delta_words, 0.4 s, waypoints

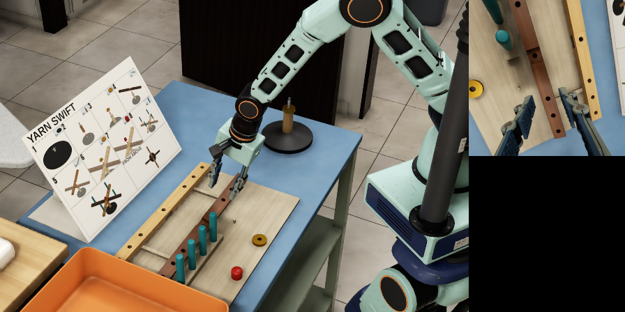R -19 1089 1266, -23 96 13, -84 -27 46, 45. Base. Camera 1191, 0 62 79, 100 -1 0

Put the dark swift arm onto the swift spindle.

R left 21 down 32 near 37 ccw 1 tipleft 1 B499500500
